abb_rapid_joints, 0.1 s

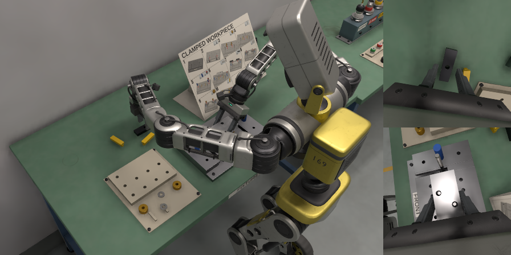R joints 95 23 -104 119 -99 48 13, 331 64 74, 3 50 -87, 100 -7 0, 56. L joints 85 28 -93 53 90 -83 -71, 590 238 38, 0 0 -100, -99 10 0, 43. Torso joints 409. Base. Camera -303 875 1185, 48 -48 -74, -71 -71 1
T_ROB_R: MoveAbsJ [94.6,23.1,-104.2,118.9,-98.6,47.8,12.5], vmax, fine, tool0;
T_ROB_R: g_MoveTo 56.0;
T_ROB_L: MoveAbsJ [85.2,27.6,-92.6,52.7,89.6,-83.4,-70.8], vmax, fine, tool0;
T_ROB_L: g_MoveTo 43.0;
Set_torso [409.1];
Set_base [0.0,0.0,0.0];

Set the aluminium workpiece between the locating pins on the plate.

T_ROB_R: MoveAbsJ [94.2,23.1,-104.4,118.9,-99.3,47.4,12.6], vmax, fine, tool0;
T_ROB_R: g_MoveTo 46.0;
T_ROB_L: MoveAbsJ [85.2,27.7,-92.6,52.8,89.6,-83.4,-70.8], vmax, fine, tool0;
